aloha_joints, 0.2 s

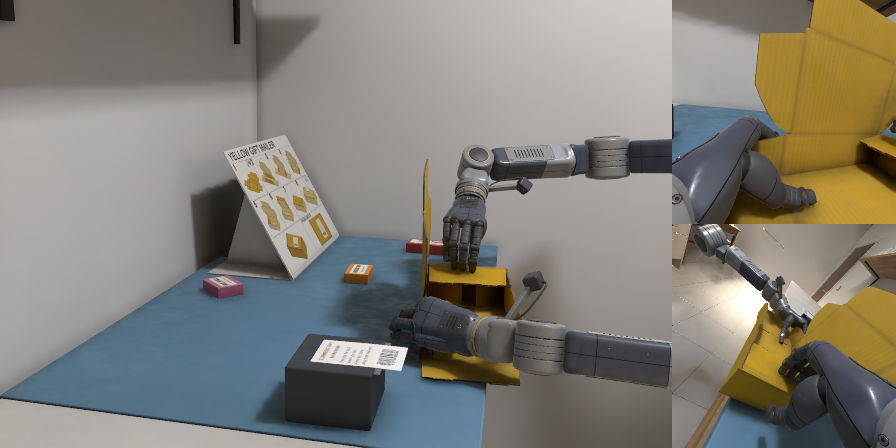R joints 34 83 -88 52 134 -69 -78, 592 -112 893, 3 26 -96, 8 96 27, 45, tips 15 14 125, 21 74 125, 4 74 124, -13 75 121, -27 86 110. L joints 40 40 -58 66 106 -27 -28, 662 110 847, 32 -80 -51, -89 -7 -45, 45, tips 28 2 124, 21 -61 128, 4 -55 117, -12 -85 122, -27 -87 109. Torso joints 493. Base. Camera 608 1221 1253, 18 -96 -21, -98 -18 1
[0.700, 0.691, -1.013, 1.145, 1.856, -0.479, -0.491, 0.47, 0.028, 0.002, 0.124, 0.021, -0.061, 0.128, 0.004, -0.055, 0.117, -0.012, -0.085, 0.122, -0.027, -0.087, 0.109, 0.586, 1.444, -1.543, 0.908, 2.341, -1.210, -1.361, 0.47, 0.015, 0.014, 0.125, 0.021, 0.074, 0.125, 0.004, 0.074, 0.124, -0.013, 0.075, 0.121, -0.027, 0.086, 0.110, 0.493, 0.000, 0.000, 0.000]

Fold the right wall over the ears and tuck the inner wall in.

[0.668, 0.659, -0.978, 1.123, 1.881, -0.475, -0.606, 0.31, -0.007, 0.002, 0.121, 0.021, -0.059, 0.127, 0.005, -0.047, 0.113, -0.013, -0.085, 0.122, -0.027, -0.087, 0.109, 0.518, 1.466, -1.615, 0.828, 2.332, -1.246, -1.397, 0.39, 0.015, 0.019, 0.125, 0.021, 0.069, 0.125, 0.004, 0.071, 0.126, -0.013, 0.070, 0.121, -0.028, 0.090, 0.109, 0.490, 0.000, 0.000, 0.001]
